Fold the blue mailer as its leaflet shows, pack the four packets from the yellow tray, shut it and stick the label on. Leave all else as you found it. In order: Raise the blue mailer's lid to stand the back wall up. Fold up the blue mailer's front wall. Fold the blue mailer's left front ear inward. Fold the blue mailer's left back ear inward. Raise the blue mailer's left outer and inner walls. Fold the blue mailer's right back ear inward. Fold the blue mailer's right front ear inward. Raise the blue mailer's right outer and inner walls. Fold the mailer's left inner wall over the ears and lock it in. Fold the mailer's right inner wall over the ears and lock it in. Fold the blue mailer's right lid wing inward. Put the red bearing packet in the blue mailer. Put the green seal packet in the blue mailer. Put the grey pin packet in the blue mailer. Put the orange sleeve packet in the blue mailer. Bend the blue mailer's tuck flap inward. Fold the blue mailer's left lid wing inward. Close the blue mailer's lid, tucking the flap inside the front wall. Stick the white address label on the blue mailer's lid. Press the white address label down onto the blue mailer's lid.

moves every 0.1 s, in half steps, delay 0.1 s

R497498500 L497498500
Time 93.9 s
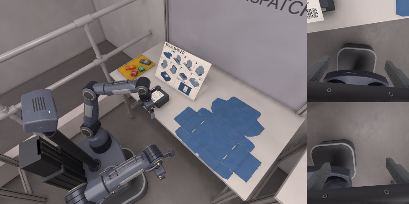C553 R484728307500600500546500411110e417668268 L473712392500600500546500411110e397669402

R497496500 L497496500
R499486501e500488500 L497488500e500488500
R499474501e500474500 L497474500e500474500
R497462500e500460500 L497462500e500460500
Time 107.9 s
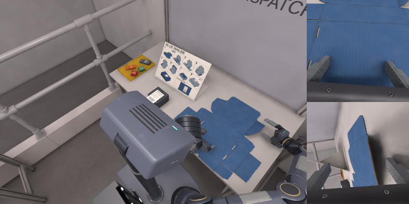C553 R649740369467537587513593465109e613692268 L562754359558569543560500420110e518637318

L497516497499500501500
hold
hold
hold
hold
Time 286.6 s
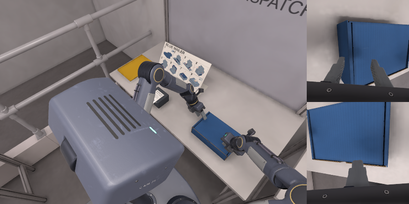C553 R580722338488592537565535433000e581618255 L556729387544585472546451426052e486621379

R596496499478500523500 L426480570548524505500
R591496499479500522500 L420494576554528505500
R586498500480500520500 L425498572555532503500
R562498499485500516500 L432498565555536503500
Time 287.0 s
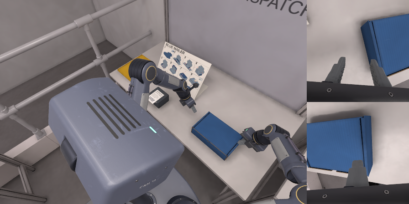C553 R599722338472593522559535428000e591631257 L542725401539592495533481407049e479613373

R530498498 L437498559554538502500
L446496547552540501500
L452498537549542498500
L464498526548542496500
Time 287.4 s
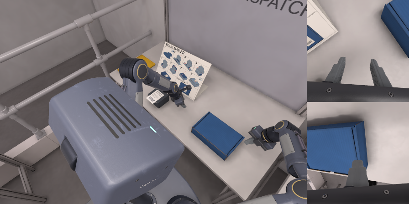C553 R606722338467593518558535426000e594637261 L531725412540590516509514401049e470610373

L471500519547544495500
L480498506544546492500
L486498495542546488500
L493498482542546485500
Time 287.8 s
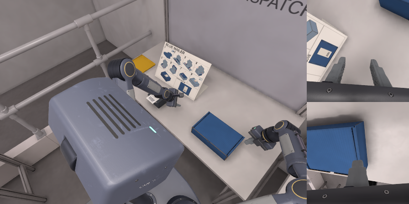C553 R605722338468593518558534426000e594637261 L525725416553579531477549416049e457613378

L497498469542546482500
L501498456539548480500e421558535
L501498445538548475500
L488496452532540475500
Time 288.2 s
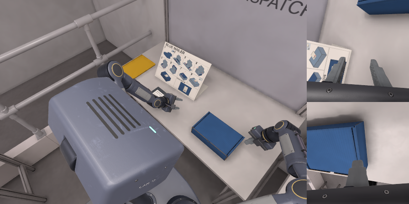C553 R606722338468593518558534426000e594637261 L524725409573561531461574445049e441622384

L467496468525532480500
L439496494517522486500
L413498518508514491500
L396498535504506496500
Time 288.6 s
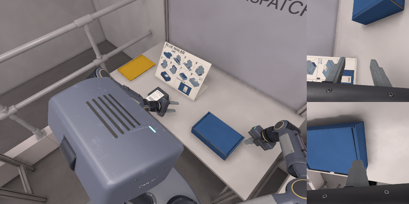C553 R605722338468593518558534426000e594637261 L516724405585547523462586466049e424632385

L386498543
L382498547
L380498548
L382498550500502500500
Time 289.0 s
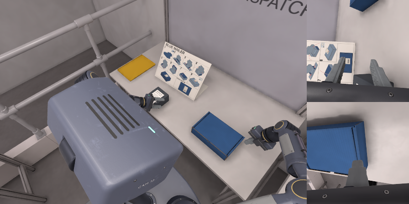C553 R605722338468593518558534426000e594637261 L493724414586546523462587467049e415628377

L379498550
L389500548
L396506547
L434528539
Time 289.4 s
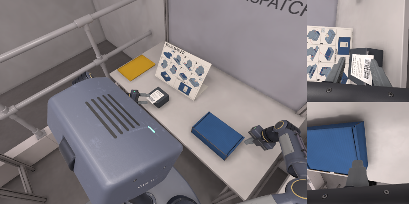C553 R605722338468593518558534426000e594637261 L469724425586546522462587467049e413628375

L485556527
L517556514e489552528
L514530505e492530514
L503504500e496506501
